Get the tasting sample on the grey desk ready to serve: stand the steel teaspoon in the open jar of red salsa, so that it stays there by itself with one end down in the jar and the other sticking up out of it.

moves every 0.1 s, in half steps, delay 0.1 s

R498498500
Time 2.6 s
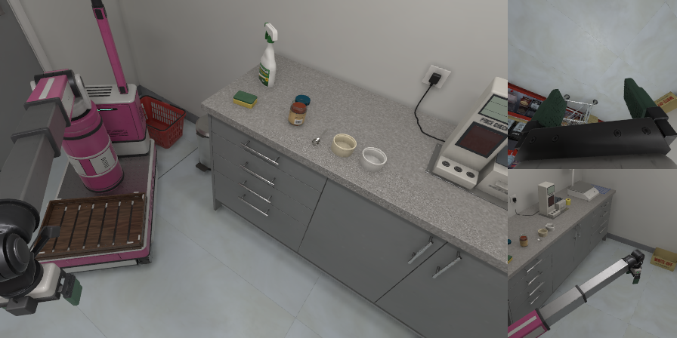C549 R404668295500600500599500516094e395627317

R507498508
R519496519500502500500
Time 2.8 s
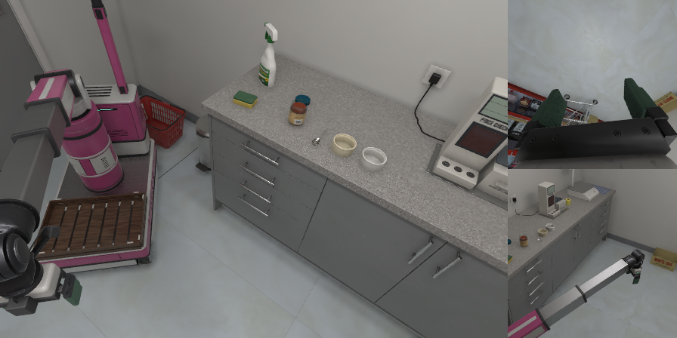C549 R405668296500600500599500516094e395627318

R537496538500506498500
R554496557500508498500
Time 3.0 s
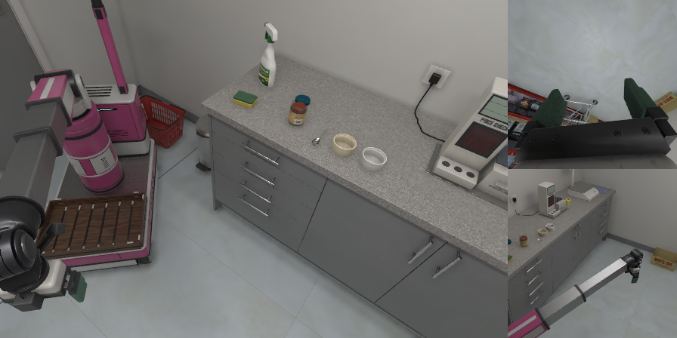C549 R410668301500600500599500514094e398626321

R571496571500510500500
R582496583500512500500
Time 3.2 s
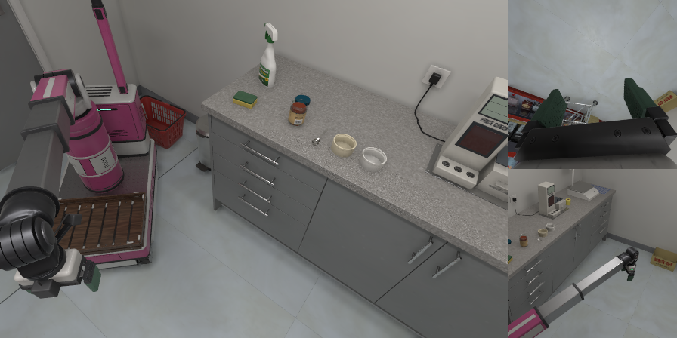C549 R416668306500600500599500511094e405626328

R588496590500512500500
R590496592502512500500
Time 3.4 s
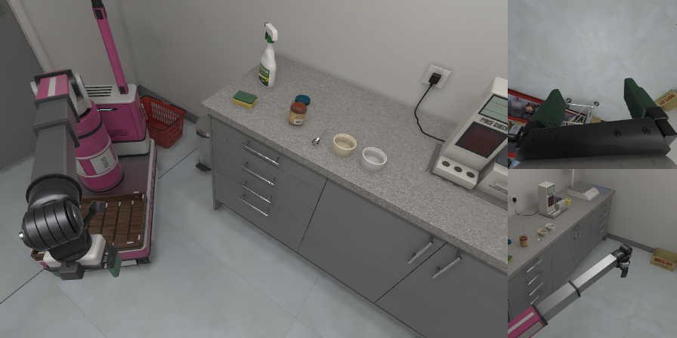C549 R428668318500600499600500505094e413626337

R590496590502512500500
R590496590500512500500
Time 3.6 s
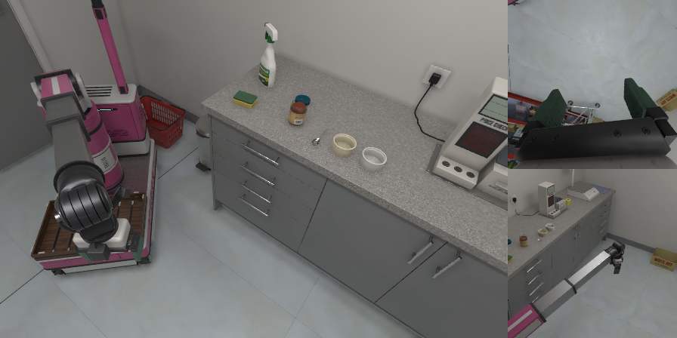C549 R435667325500600500600500502094e422626345

R590494592500512498500
R588494590500512498500
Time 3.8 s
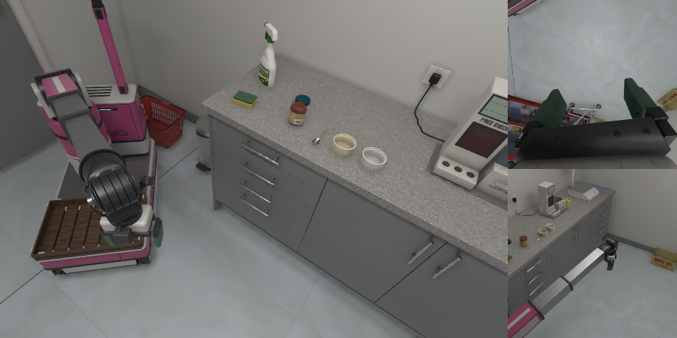C549 R445667335500600499600500497094e430626355

R588494590502510500500
R590496590502510500500
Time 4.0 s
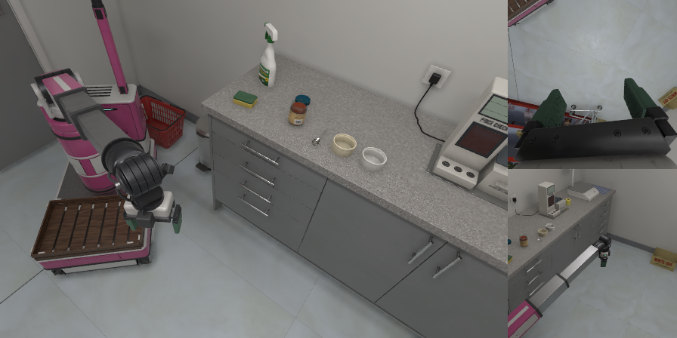C549 R454667345500600500600500493094e439626363

R590496590500512498500
R588496590500512498500
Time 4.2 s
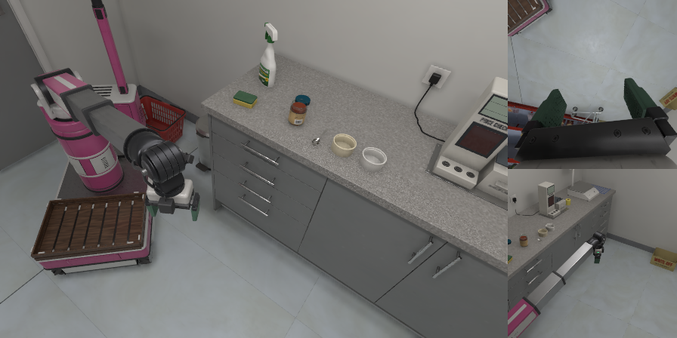C549 R466667357500600499599500488094e447626372

R588494592500512500500
R588496590502512500500
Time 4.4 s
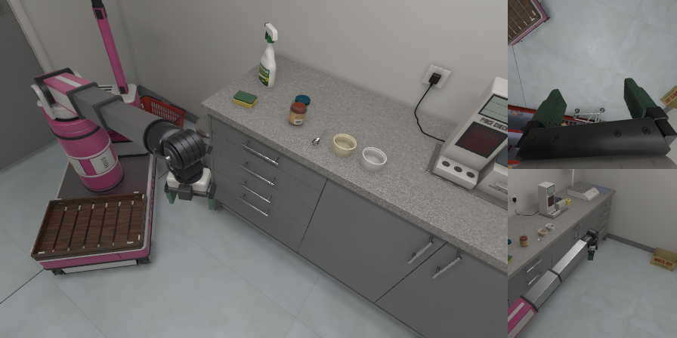C549 R474667364500600499599500485094e456625381

R588496590502512498500
R588496590500510498500
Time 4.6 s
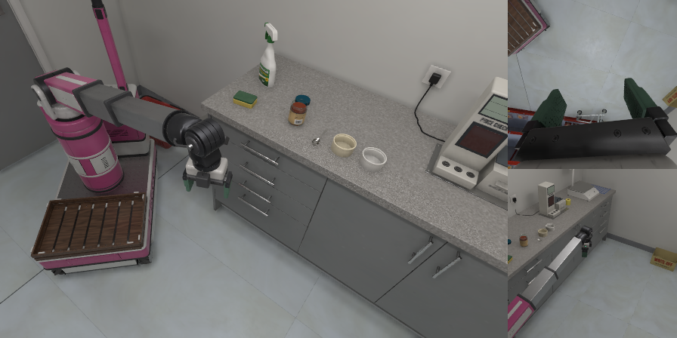C549 R485666376500600500598500479094e465625389

R588496590500510500500
R590498590502512500500
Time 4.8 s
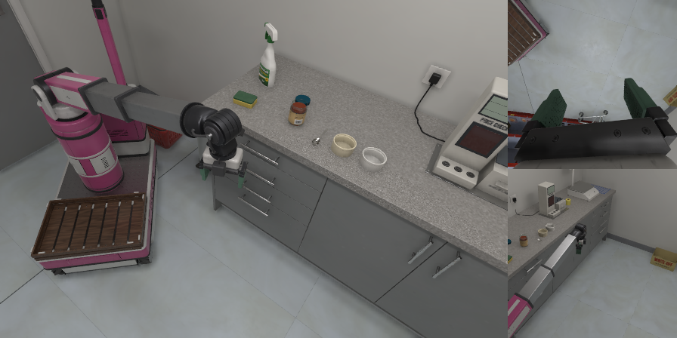C549 R493666383500600499597500477094e474625398

R590498590502512500500
R588498590500510498500
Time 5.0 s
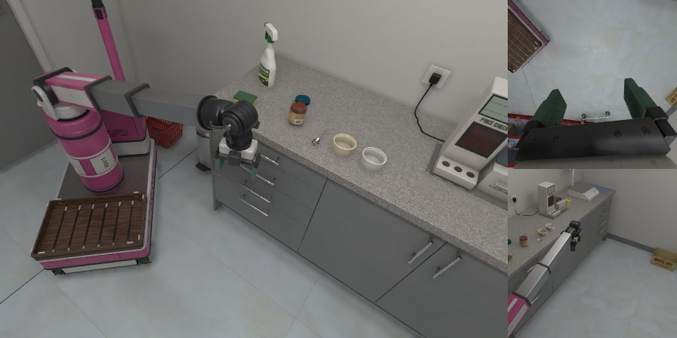C549 R505666395499600500596500472094e483625406

R588498590500510498500
R588498590500510500500
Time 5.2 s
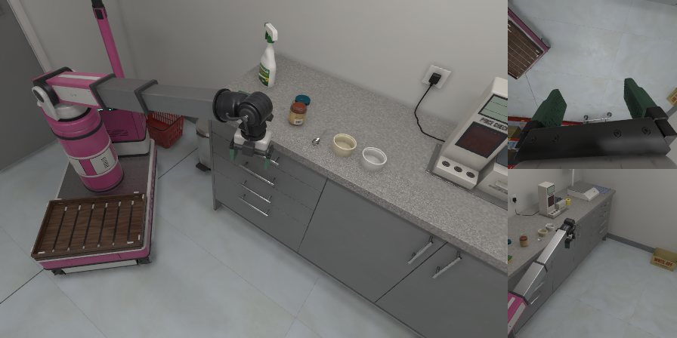C549 R512667402500600499595500469094e491625415

R590500590502512500500
R590500590502512498487
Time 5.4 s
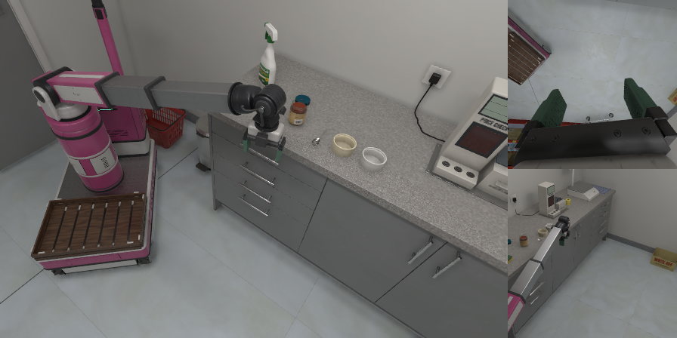C549 R522667412500600500594500465094e500625424

R590500588500510498500
R588502590500510500473
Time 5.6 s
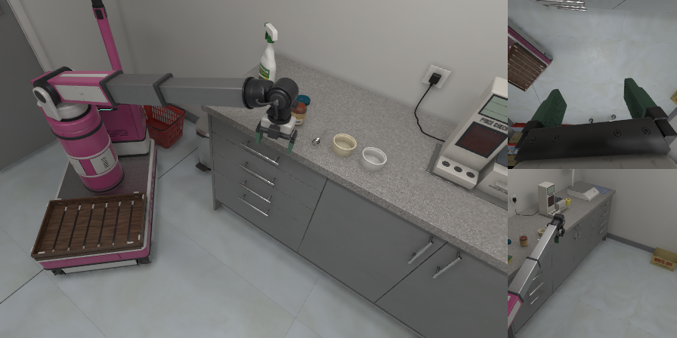C549 R531667421500600499592500461086e509625432

R588504590502510500500
R588504590502510500486
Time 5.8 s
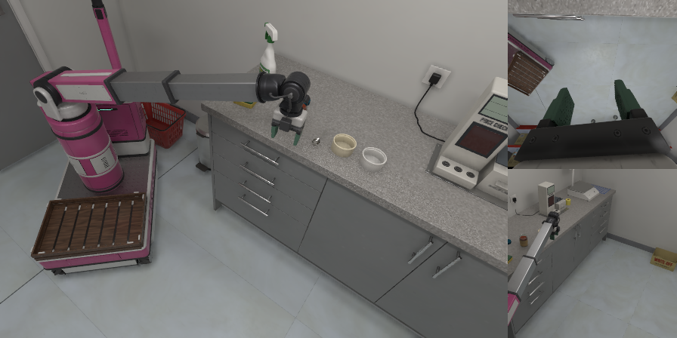C549 R543668433500600500590500457054e518626441

R588504590500510500500
R590506590500510498487
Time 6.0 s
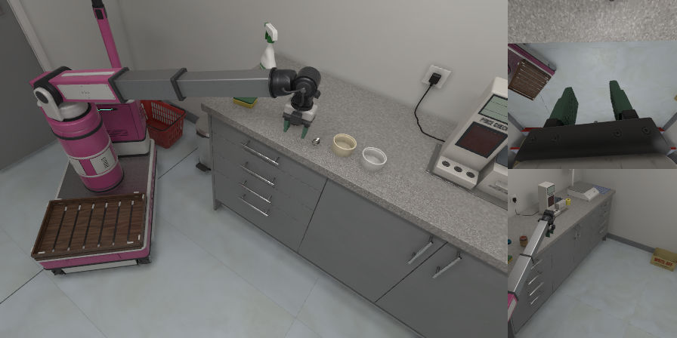C549 R550669441499600500589500454053e528626449

R590508590500510498500
R588512588502510500500
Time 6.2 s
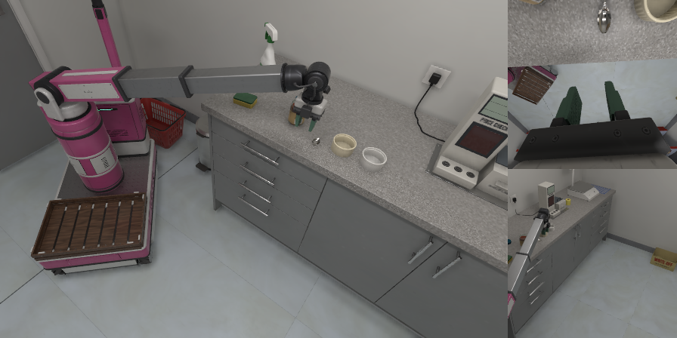C549 R560670450500600499587500451040e537627458

R588516588502510500500
R586522588500508500500
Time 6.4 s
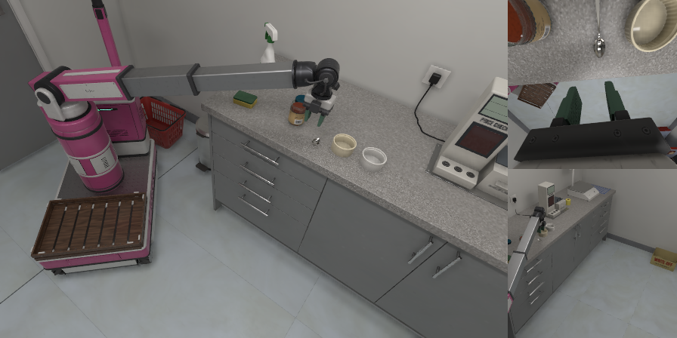C549 R570672460500600500585500448040e546629466

R582528585500508498500
R577534577500508498500
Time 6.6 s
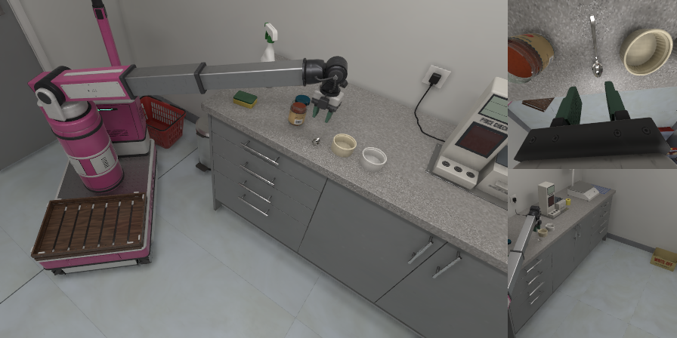C549 R579675469500600499584500445040e555632475

R565542566
R551548551502504500500
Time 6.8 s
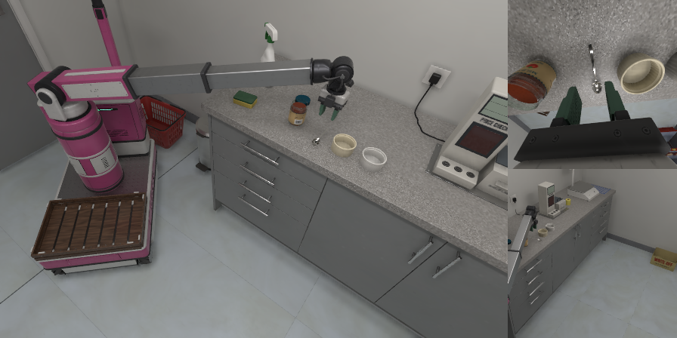C549 R588681477500600499583500444040e562636481

R534548536
R522548523500502500500
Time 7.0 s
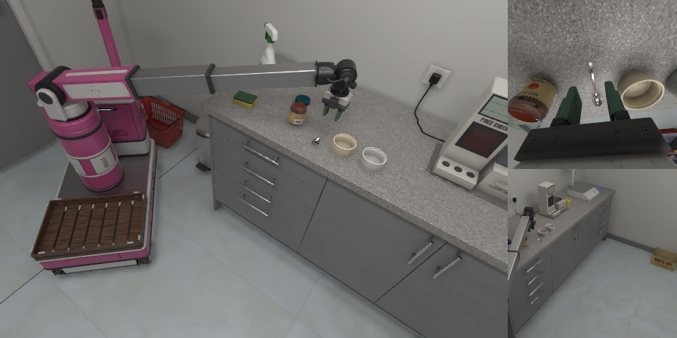C549 R591685480500600500582500443040e566641485

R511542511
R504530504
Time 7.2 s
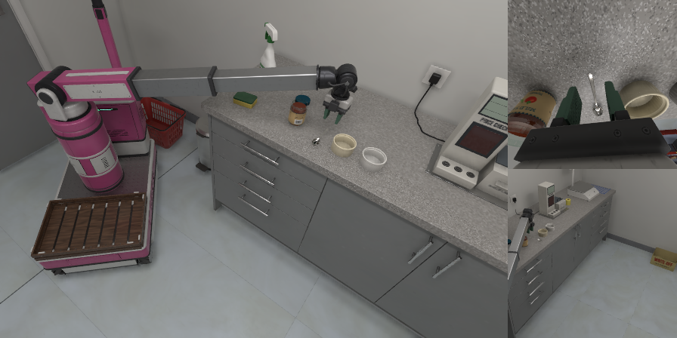C549 R592691482500600500582500442040e567646487

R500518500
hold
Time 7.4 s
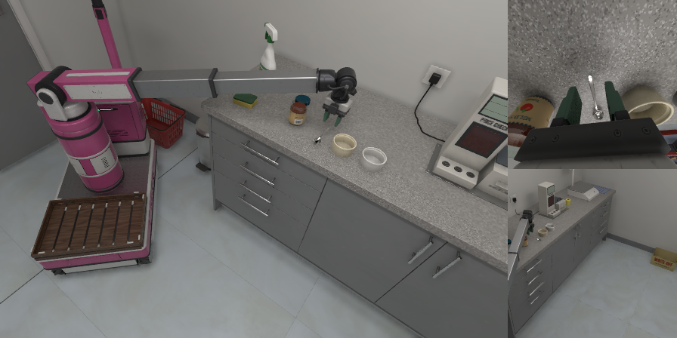C549 R592693482500600500582500442040e567648487

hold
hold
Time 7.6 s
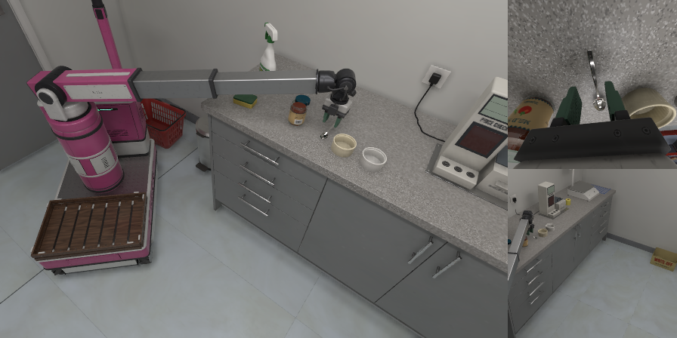C549 R592693482500600500582500442040e567648487

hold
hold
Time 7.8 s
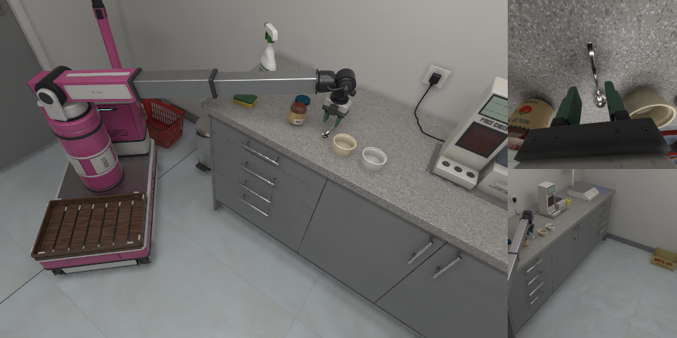C549 R592693482500600500582500442040e567648487

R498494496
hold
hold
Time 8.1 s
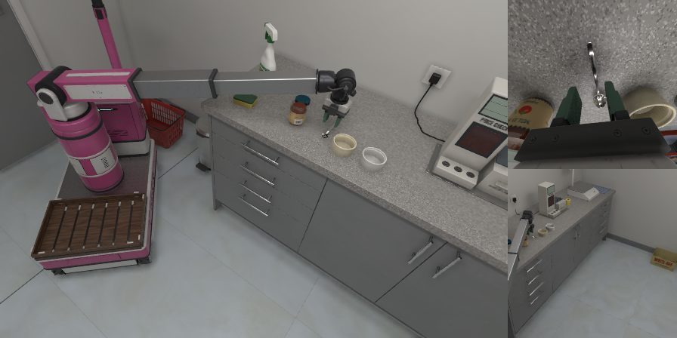C549 R592693482500600500582500442040e567648486

hold
R505494508
R515492517
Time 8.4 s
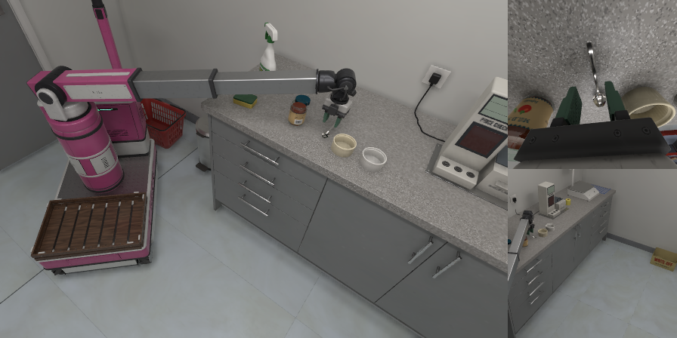C549 R593693482500600500582500442040e568648487

R528496530500502500500
R537504538
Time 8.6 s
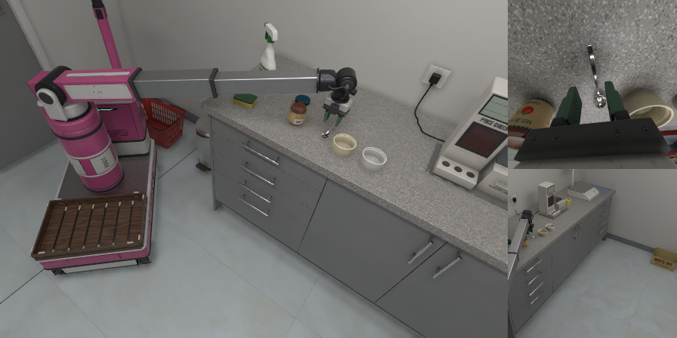C549 R594692484500600500582500442040e571648490

R535522538
R524534526
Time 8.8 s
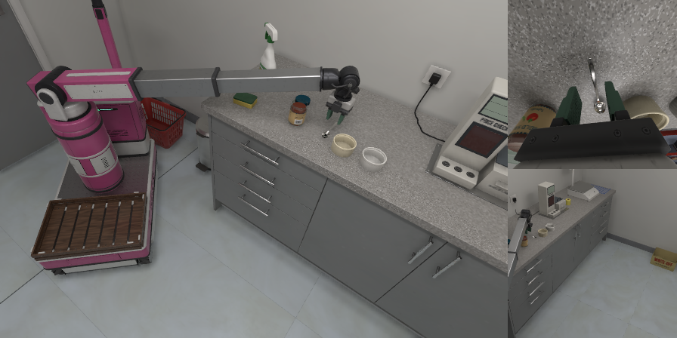C549 R599694489500600500581500442040e575650494

R513536513
R504528506
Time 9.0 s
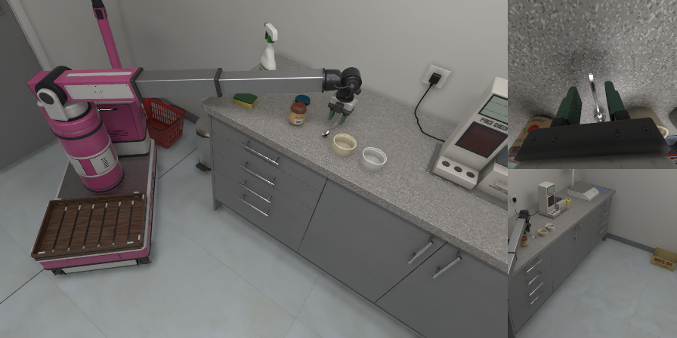C549 R601698491500600499581500442040e576654495

R500520502
R500512500
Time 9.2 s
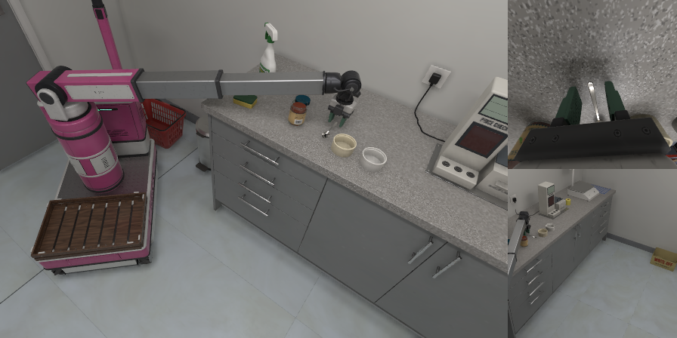C549 R601701492500600500581500442040e576656495

R500504500
hold
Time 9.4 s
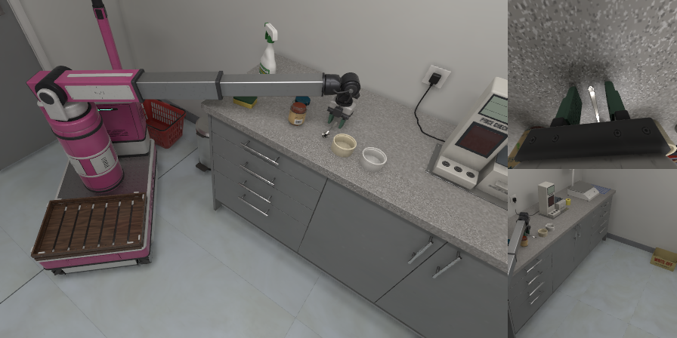C549 R602703492500600500581500442040e577657495

R498496500500502500460
R498496498
